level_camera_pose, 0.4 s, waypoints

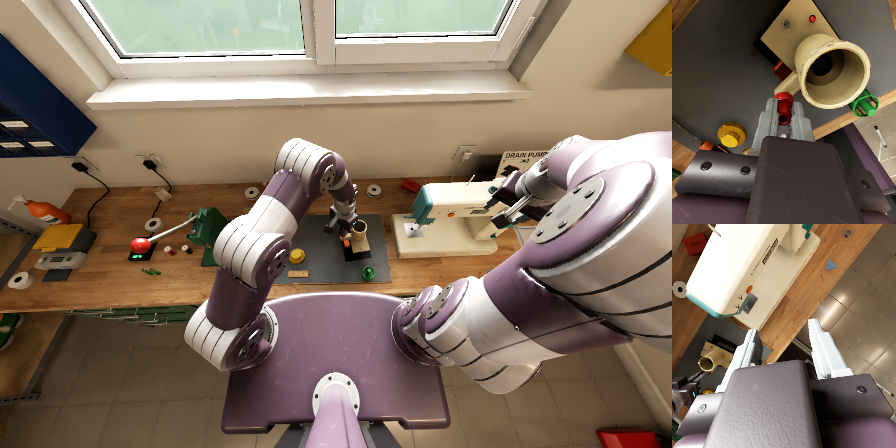R 401 443 304, 23 93 27, 75 1 -66, 56. L 26 738 418, 1 100 0, 70 -1 -71, 16. Base. Camera 890, 0 86 52, 100 0 0
R600611326523593527575501434056 L507685354501600500570499429016 B500500500

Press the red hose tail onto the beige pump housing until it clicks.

L507688354501600500570500429000
